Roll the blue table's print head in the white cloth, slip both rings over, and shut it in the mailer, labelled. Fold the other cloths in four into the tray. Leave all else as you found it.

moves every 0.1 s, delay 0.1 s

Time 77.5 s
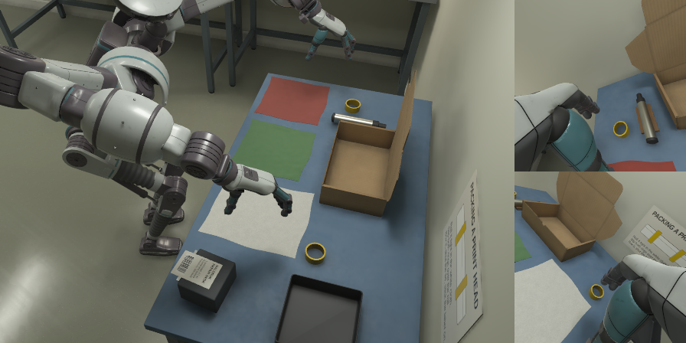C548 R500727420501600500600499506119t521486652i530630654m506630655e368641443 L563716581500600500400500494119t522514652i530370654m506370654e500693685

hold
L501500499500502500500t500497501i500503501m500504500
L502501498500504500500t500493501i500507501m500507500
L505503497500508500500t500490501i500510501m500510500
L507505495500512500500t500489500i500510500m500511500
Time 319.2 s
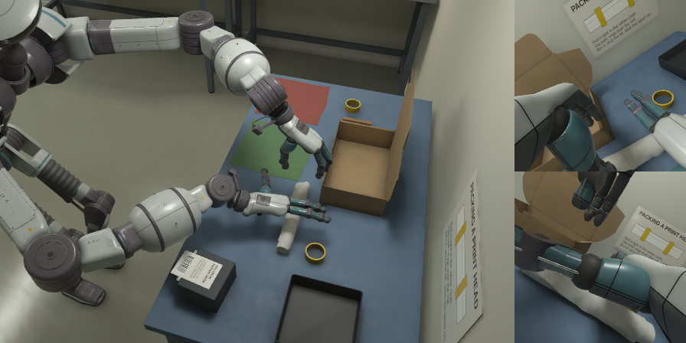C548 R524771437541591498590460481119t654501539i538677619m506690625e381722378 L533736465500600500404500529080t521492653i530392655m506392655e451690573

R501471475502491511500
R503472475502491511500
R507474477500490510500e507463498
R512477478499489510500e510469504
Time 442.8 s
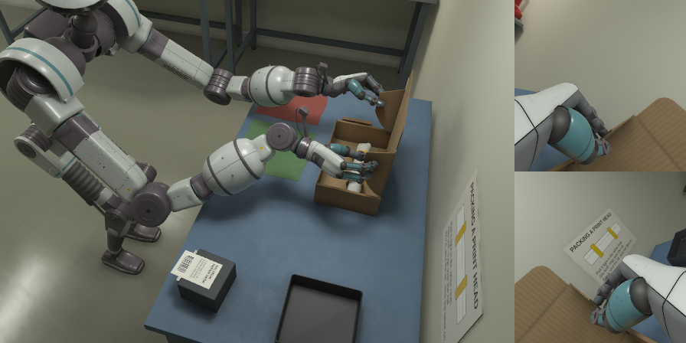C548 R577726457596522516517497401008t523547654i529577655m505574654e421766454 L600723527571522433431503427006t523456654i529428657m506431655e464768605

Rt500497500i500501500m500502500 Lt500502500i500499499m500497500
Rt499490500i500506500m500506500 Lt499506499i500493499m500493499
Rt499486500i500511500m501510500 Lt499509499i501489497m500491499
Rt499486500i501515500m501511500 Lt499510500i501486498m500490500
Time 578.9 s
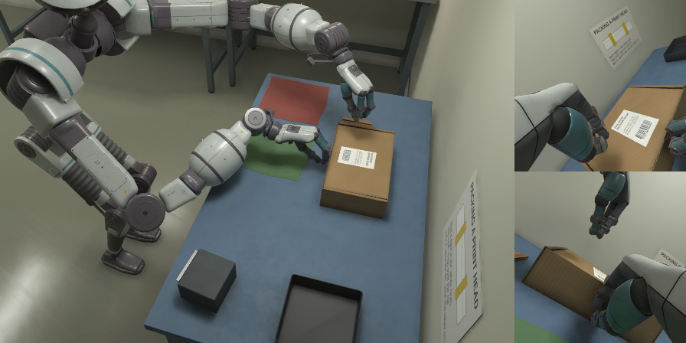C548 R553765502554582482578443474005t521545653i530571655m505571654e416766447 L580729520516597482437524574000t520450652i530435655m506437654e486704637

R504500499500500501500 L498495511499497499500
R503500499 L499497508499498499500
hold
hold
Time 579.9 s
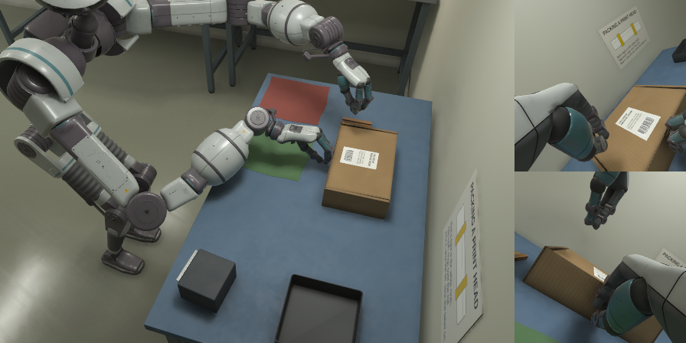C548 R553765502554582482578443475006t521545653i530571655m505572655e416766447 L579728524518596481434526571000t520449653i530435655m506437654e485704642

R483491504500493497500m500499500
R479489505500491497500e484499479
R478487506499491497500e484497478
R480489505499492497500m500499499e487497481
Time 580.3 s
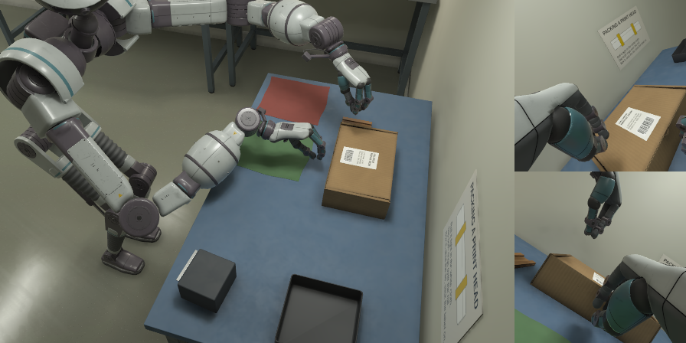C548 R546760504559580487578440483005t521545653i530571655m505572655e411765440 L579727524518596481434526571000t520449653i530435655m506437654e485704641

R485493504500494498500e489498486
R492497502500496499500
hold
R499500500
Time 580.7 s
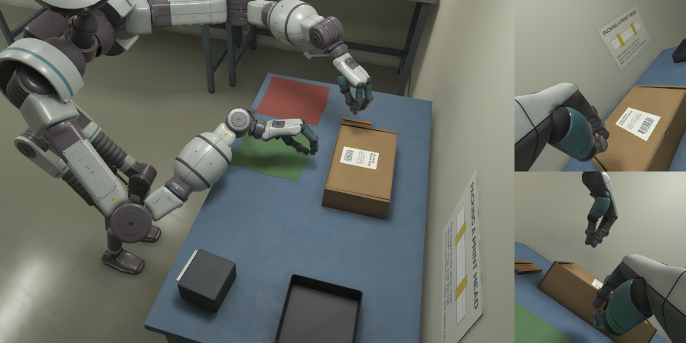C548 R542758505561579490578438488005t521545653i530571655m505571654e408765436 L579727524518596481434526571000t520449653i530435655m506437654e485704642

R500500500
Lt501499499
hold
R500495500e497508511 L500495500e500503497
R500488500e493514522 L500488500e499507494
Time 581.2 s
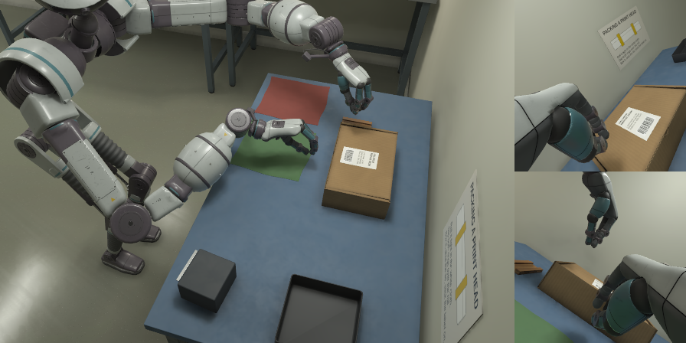C548 R542757505561579491578438488005t521545653i530571655m505571654e407766437 L579727524518596481434526571000t520450652i530435655m506437654e485704641

R500480501500500499500e491512528 L500480500e498504491
R500474500e492504528 L499475500e497499490
R501469500e494498529 L499469499500500499500e497494489
R501468500e495494527 L499468500e497490490
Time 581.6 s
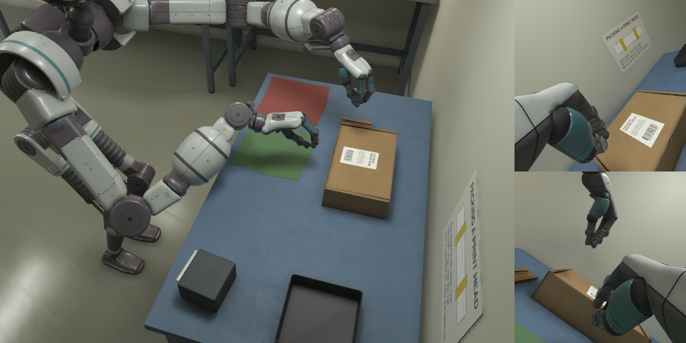C548 R542747505562578491577438488005t521545653i530571655m505571654e404768448 L579717524519596481434527571000t520450652i530435655m506437654e484704637

R500472500e495490522 L500471500e497486491
R500475499499501499500e495487518 L500475500e496484492
R500477499e494484515 L500478500t501498500i499503499e495484493
R500476500e494482515 L500476499e495482493
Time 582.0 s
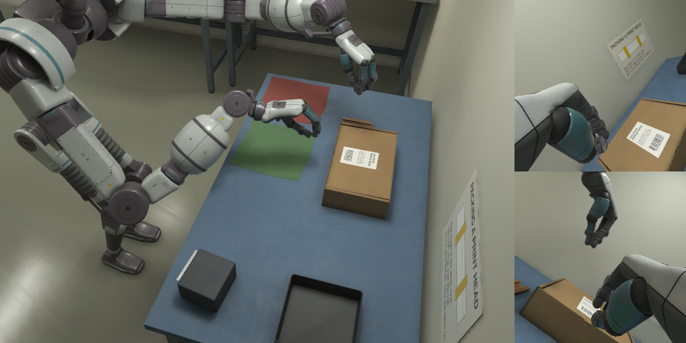C548 R542736505562578490577437489005t521545653i530571655m505571654e403763456 L579706524519596480435527571000t520450652i530435655m506437654e482698634

R500476501e494481515 L500476500e494481493
R500475501e494481516 L499475500500500499500e494481493
R500475500e494480516 L499475500i500502499e493481492
R500476500e493480516 L499477499e492480491
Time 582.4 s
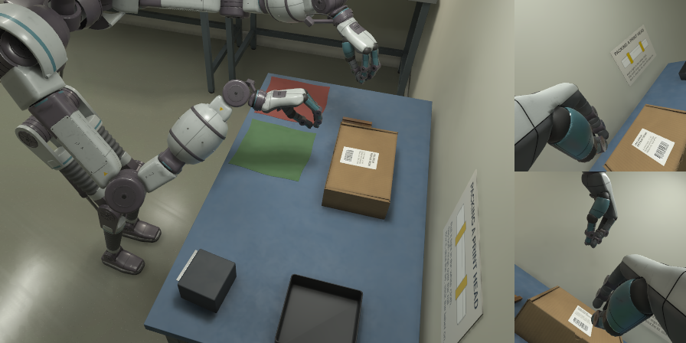C548 R542726505562578490577437488005t521545653i530571655m505571654e400755462 L579695524520596480435528571000t520450653i530435655m506437654e480690631

R500478500e491479516 L500478500e491479490
R500480500e490479518 L500480501e490480489
R500482500e489480521 L500482500t501499500e489481486
R499487500e487481522 L501489500500499501500e487483485
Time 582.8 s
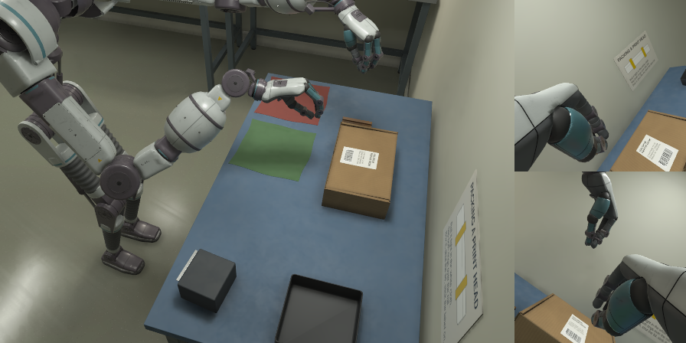C548 R542717505562578490577437488005t521545653i530571655m505571654e397746469 L579686524520596480435528571000t520450653i530435654m506437654e476682627

R499497500500500501500e486486522 L500499499e487490484
R499505500e489497520 L501508500501500502500e491500487
R500509500501500501500e495504513 L501510499e497506492
L501507500
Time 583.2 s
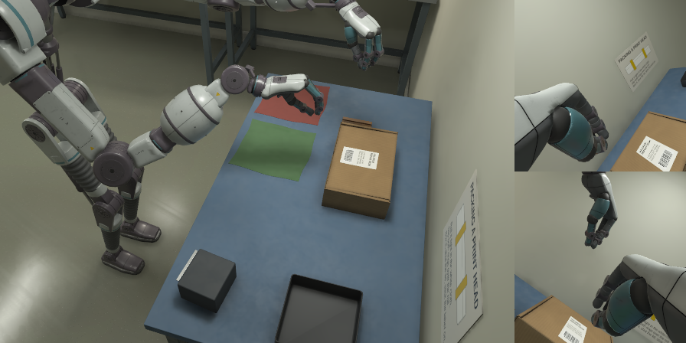C548 R541719505561579491578438488005t521545653i530571655m505571654e392744476 L579689524517597481434525571000t520450653i530435654m506437654e472681621

hold
Lt501499499
hold
L499499500
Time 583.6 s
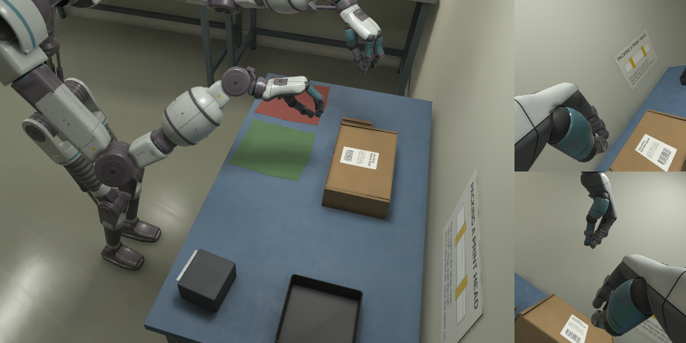C548 R542719505561579491578438488005t521545653i530571655m505571654e393744476 L579688524517597481434526571000t520450652i530435654m506437654e472681622

B499504497
B498508493
B497514488
B496519485
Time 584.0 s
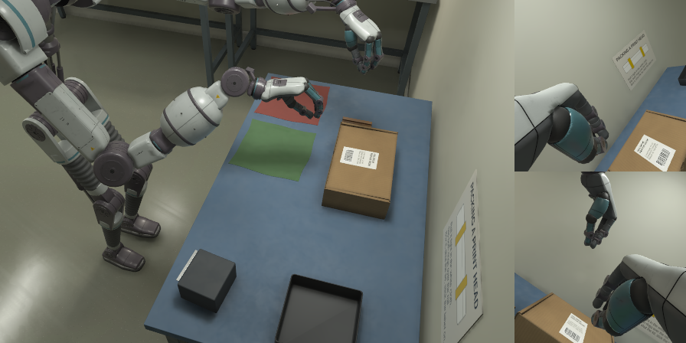C548 R541719504561579490577438487005t521545653i530571655m505571654e391744478 L579688522517597481435526572000t520450652i530435654m506437654e473681622

B495523482
B495527478
B494531475
B494534472
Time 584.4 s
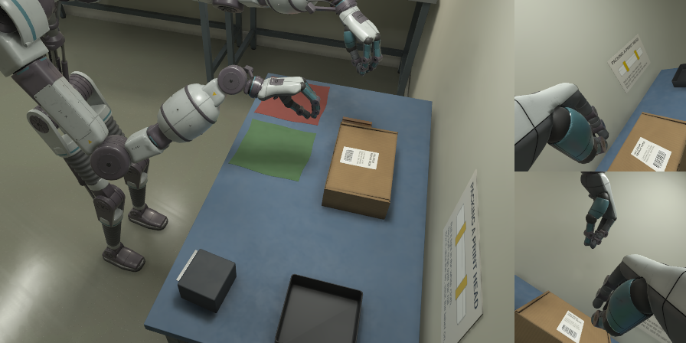C548 R539718503561578487576438482005t521545653i530571655m505571654e388744486 L577688519516597480440526575000t520450652i530435654m506437654e478681625

B493536470
B493538468
B492540467
Lt501498500 B492541467
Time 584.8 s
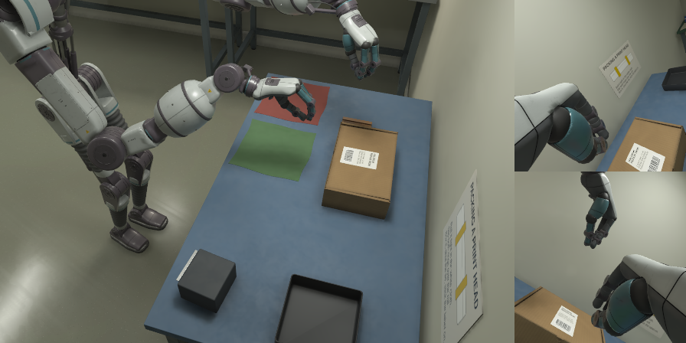C548 R535718500559578481575438476005t521545653i530571655m505571654e383744497 L575688514514597478446526580000t520450652i530435654m506437654e485681627

B492542467
B492541467
B493540467
B493538468
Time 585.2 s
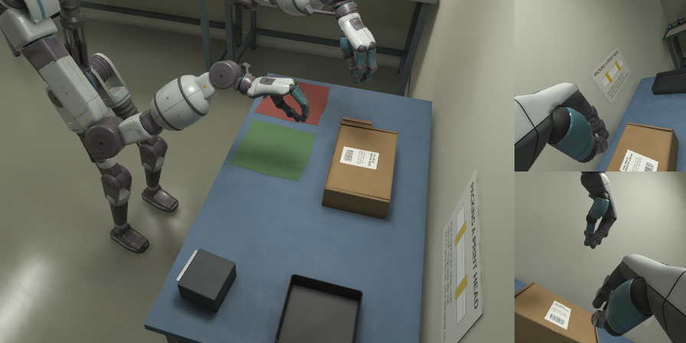C548 R531718499557578476572438469005t521545653i530571655m505571654e379744509 L572688509512597477454526585000t520450652i530435654m506437654e493681630

B493536470
B493533473
B494530476
B495526479
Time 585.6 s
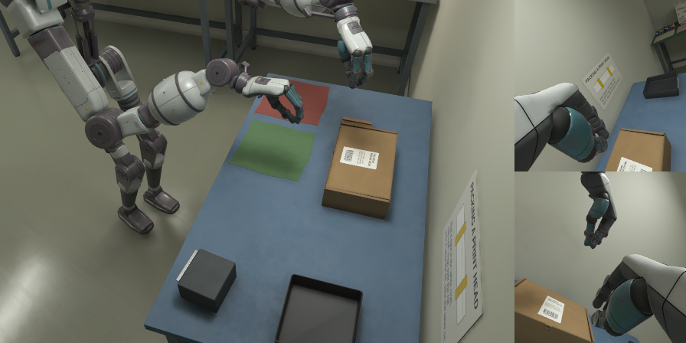C548 R527718498555578471569438463005t521545653i530571655m505571654e377744520 L569688504510597476461526588000t520450652i530435654m506437654e499681631

B496522482
B497517486
B497513490
B498508494
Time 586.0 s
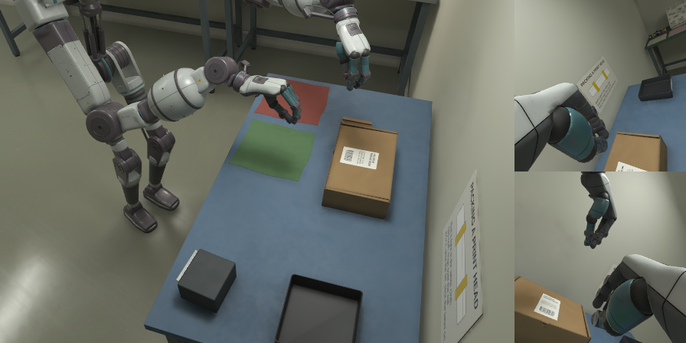C548 R525718498554578469568438460005t521545653i530571655m505571654e376744526 L567688502509597476464526590000t520450652i530435654m506437654e503681632

hold
hold
hold
hold
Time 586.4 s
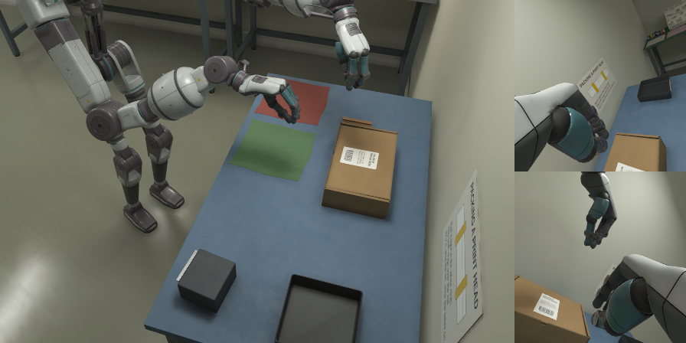C548 R525718497554578469568438460005t521545653i530571655m505571654e376744526 L567688502509597476465526590000t520450652i530435654m506437654e503681632

hold
Lt501499500
hold
hold
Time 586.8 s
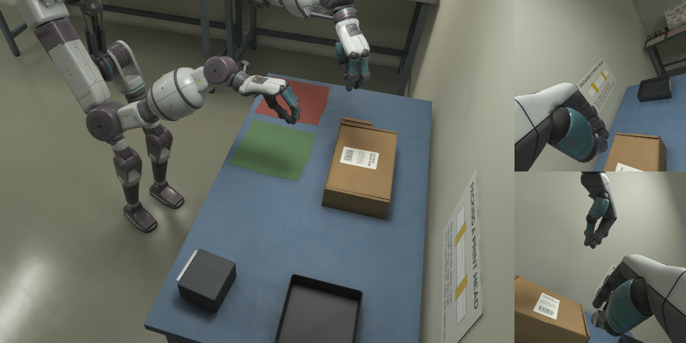C548 R525718498554578469568438460005t521545653i530571655m505571654e376744526 L567688502509597476465526590000t520450653i530435654m506437654e503681632

hold
R498502500500499500500e495499493 L497503503499498500500
R495504501500497499500e488497485 L493506508499496499500
R490507501500495499500e479496476 L487512515498494498500
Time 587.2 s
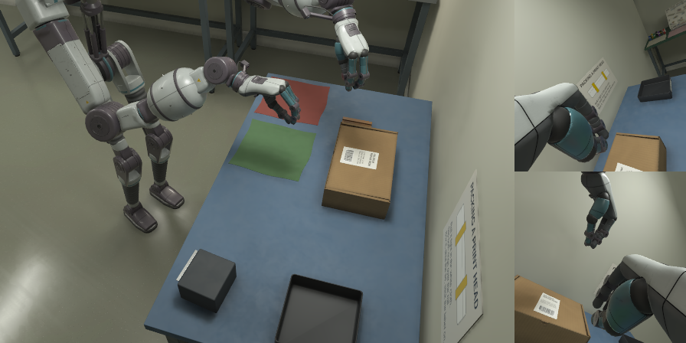C548 R524719498554578470568438461005t521545653i530571655m505571654e374744524 L566689503510596475463527589000t520450653i530435654m506437654e503683635

R486508501499493499500e474497476 L481515520496491497500
R482512501499491499500e469500478 L475521525495488496500
R480515502500490498500e465502481 L472524528494487496500
R479515502500489498500 L471525530494486496500
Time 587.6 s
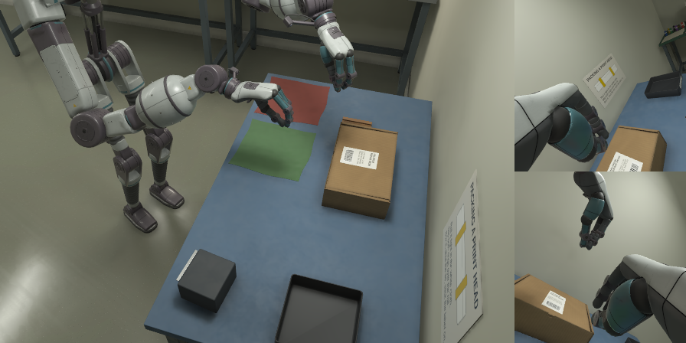C548 R518723498559577475570436470005t521545653i530571655m505571654e362744515 L557696512520594471452535580000t520450653i530435654m506437654e502695650

R479516501499489498500 L470525531494485496500
R479516501499489498500 L470526531495485496500
R479517501500489498500 L470527530495485496500
R479517502500489498500 L470528529495486496500
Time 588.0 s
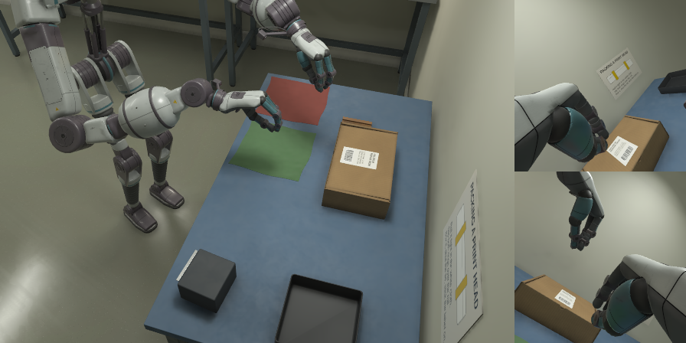C548 R510729500564575483572433481005t521545653i530571655m505571654e348742507 L546706524531590469439544566000t520450653i530435654m506437654e495710665

R479516502500489498500 L468529528495486495500
R479517504500488498500 L467530528496486494500
R479518505500488498500 L465530526497486494500e472535517
R478519506500489497500 L464532525497486493500e471533515
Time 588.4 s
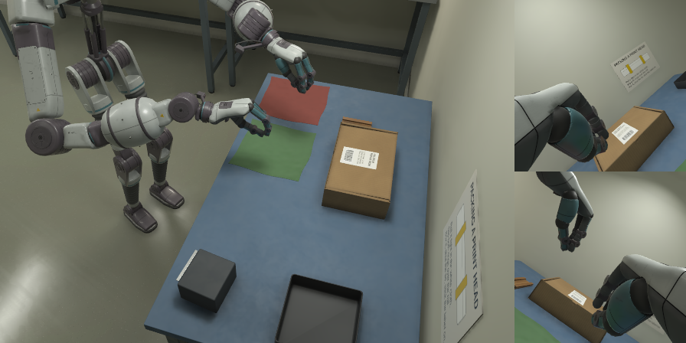C548 R502735502569572492572431493005t521545653i530571655m505571654e334737498 L533717536544584469432554550000t520450653i530435654m506437654e484725674

R478519507501489497500 L463533524497486493500e468533513
R478520508501489498500 L462533524498487493500e466533511
R478519507501489498500 L461532523498487493500e465532508
R478520508501489498500 L462534523498487493500e464531507
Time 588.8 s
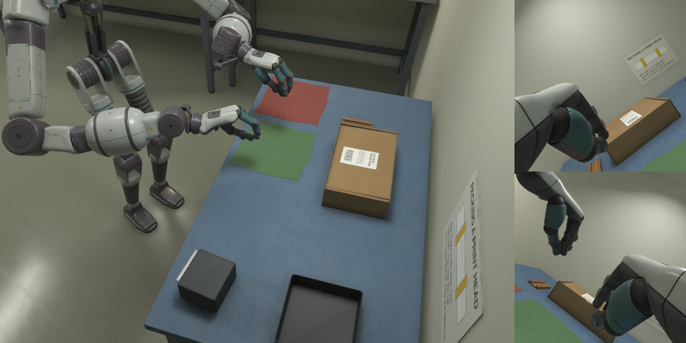C548 R493743505572570503570428502005t521545653i530571655m505571654e323729490 L518728546556578473430562534000t520450653i530435654m506437654e471737680

R478519507501489498500 L463534523498487492500e463529507
R479519507500490498500 L464534522498487493500e463526506
R479521506500491499500 L465535520498488493500e464523505
R481522506501492499500 L469535517499490494500e468520505
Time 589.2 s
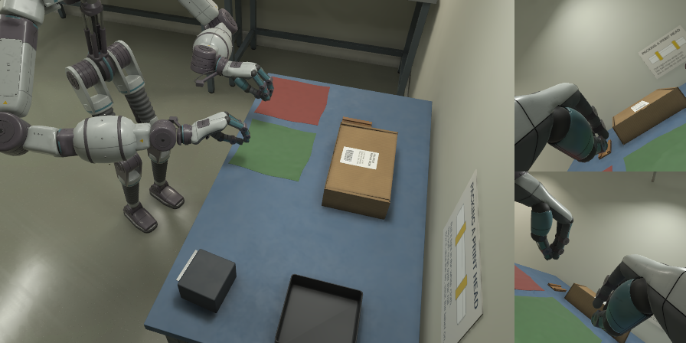C548 R485750508573567512566426511005t521545653i530571655m505571654e317718482 L504741555568571480432570520000t520450653i530435654m506437654e457747684

R483522505501494498500 L474536514500492495500e473516505
R486523505501496498500 L480537510500495496500e478512505
R488524505 L485536506500497497500e483509506
R491521504500499499500 L489531504500499497500e487506505
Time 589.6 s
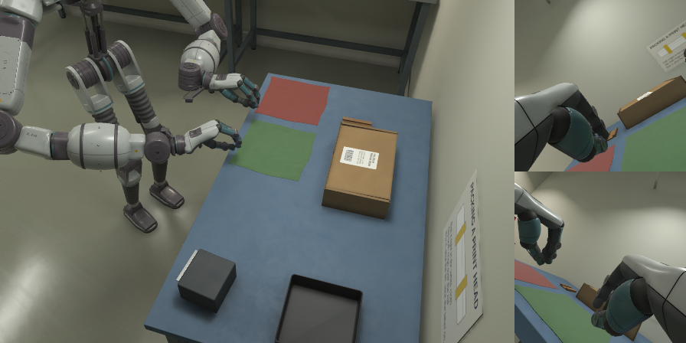C548 R479759510574565517564424514005t521545653i530571655m505571654e314716481 L496754559573566484435575514000t520450653i530435654m506437654e448753686

R492518503 L491527503500500498500e490504504
R495513501500500499500 L494519502
R496510501 L496513501500500499500
R498505501 L498507500
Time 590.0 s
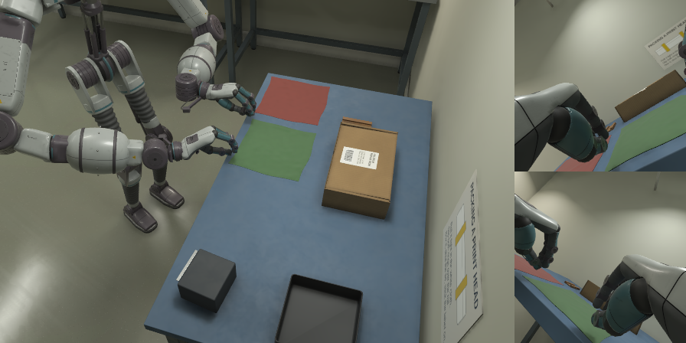C548 R476765511575564517563423514005t521545653i530571655m505571654e312719483 L493762560575564484437577513000t520450653i530435654m506437654e445754688

L499503500
hold
hold
Lt500512500i500497500m500495500
Lt500514501
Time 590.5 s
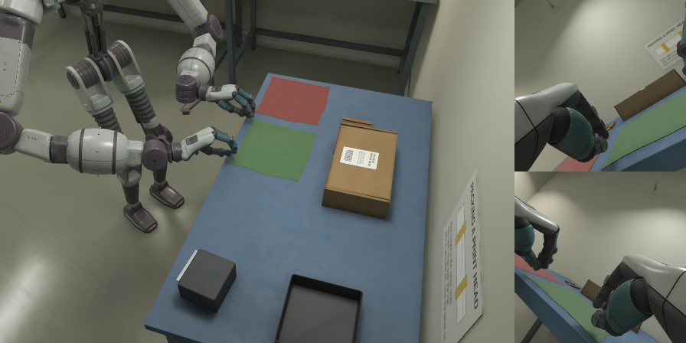C548 R476765511575564517563424514005t521545653i530571655m505571654e312719483 L493763560575564484437577513000t520450653i530435654m506437654e444754688

Lt498524503
Lt495529502
Lt495529500
Lt495529498
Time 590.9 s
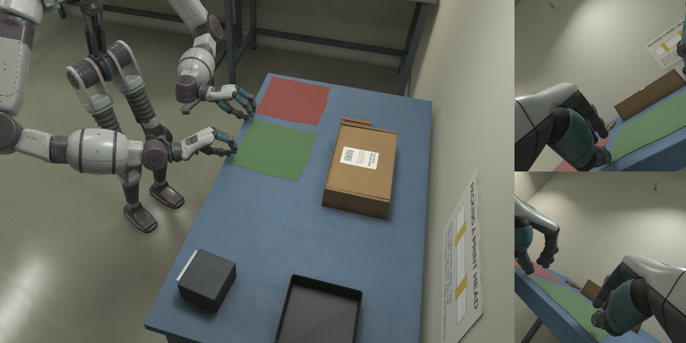C548 R476765511575564517563424514005t521545653i530571655m505571654e312719483 L493763560575564484437577513027t517479655i530432654m506432654e444754688

Lt496529496
Lt496529495
Lt497529494
Lt498529494
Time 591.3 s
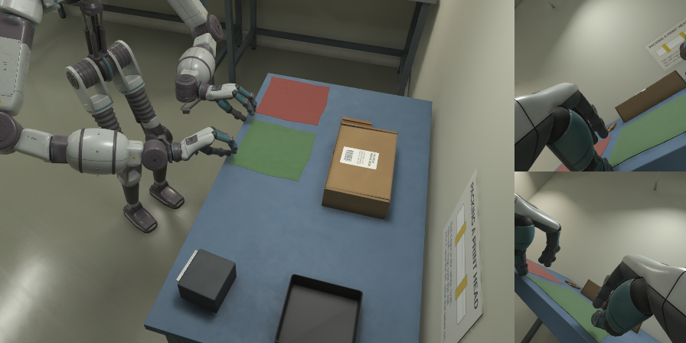C548 R476765511575564517563424514005t521545653i530571655m505571654e312719483 L493762560575564484437577513036t515489655i530432654m506432654e445754688

Lt498529494
Lt497529494
hold
Rt499488500i500497500m500498500 Lt495529493
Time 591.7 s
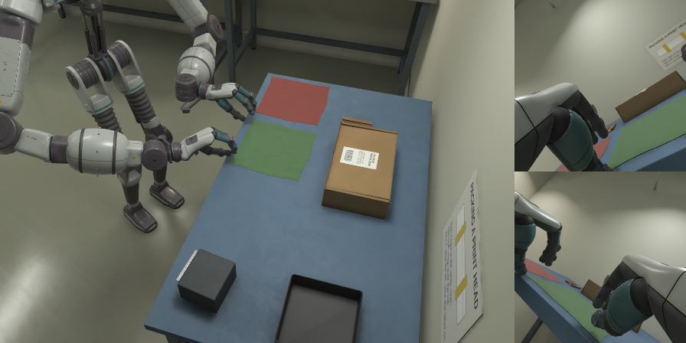C548 R476765511574564517563424514005t521545653i530571655m505571654e312719483 L493761560575564484437577513040t514493654i530432654m506432654e445754688

Rt498480502 Lt495529493
Rt495472502i500498500 Lt494530492
Rt495470501
Rt495471498 Lt495530492
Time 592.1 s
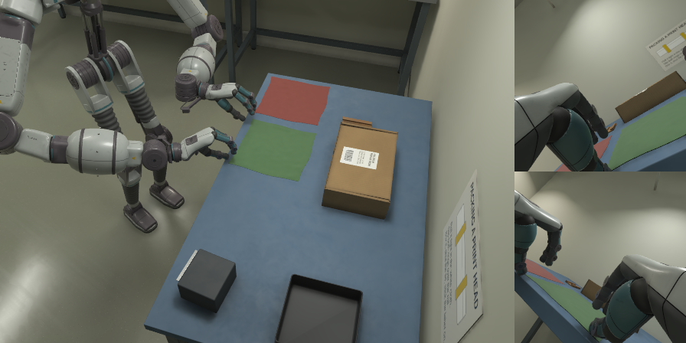C548 R476765511575564517563423514024t518524655i530568655m505569654e312719483 L493761560575564484437577513041t513493654i530432654m506432654e445754688

R500501499500500500500t495470496 Lt498524491
Rt496469496 Lt500510496
Rt496469495 Lt501503499
Rt497471495
